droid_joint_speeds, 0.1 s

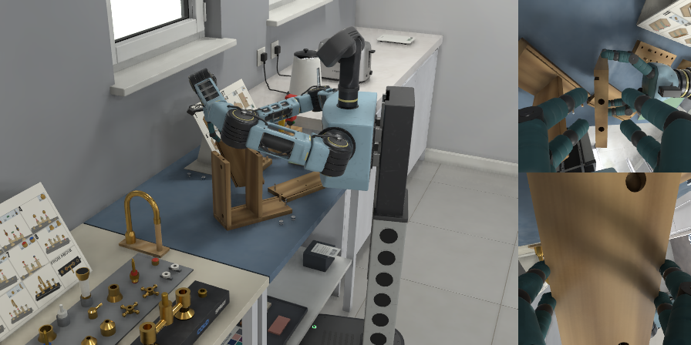R joints 54 66 -69 107 -34 54 18, 423 -100 964, -7 94 -32, -97 1 23, 104, tips 19 -59 132, 19 61 132, -19 60 132, -19 -60 132. L joints 106 12 -89 69 -56 89 -29, 468 -47 1085, -22 -33 -92, 7 -94 32, 32, tips 19 24 131, 19 -24 131, -19 -25 132, -19 25 131. Torso joints 668. Base. Camera -57 1839 1869, 19 -88 -43, -98 -21 0

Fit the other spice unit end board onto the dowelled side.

[0.00, 0.00, 0.00, 0.00, 0.00, 0.00, 0.00, 0.20, 0.000, 0.000, 0.000, 0.000, 0.000, 0.000, 0.000, 0.000, 0.000, 0.000, 0.000, 0.000, -0.12, 0.03, -0.06, 0.21, -0.08, -0.20, 0.08, 0.71, 0.000, 0.000, 0.000, 0.000, 0.000, 0.000, 0.000, 0.000, 0.000, 0.000, 0.000, 0.000, 0.000, 0.000, 0.000, 0.00]
